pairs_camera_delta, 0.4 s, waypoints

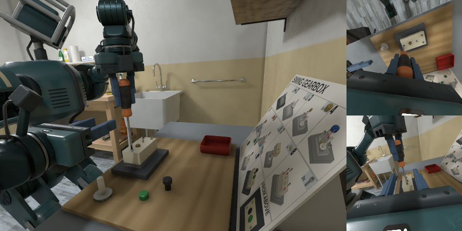R -157 19 377, 36 -27 89, 93 5 -36, 46. L -130 -41 477, 5 96 29, 81 -21 55, 29. Base. Camera 1159, -6 -96 -26

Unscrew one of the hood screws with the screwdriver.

R: position x=+1 y=+0 z=+0 | L: position x=-1 y=+6 z=-1 rotation rx=-3.1 ry=-51.2 rz=-14.3 grip=-28 | base forward=+0 left=+0 turn_left=+0.0
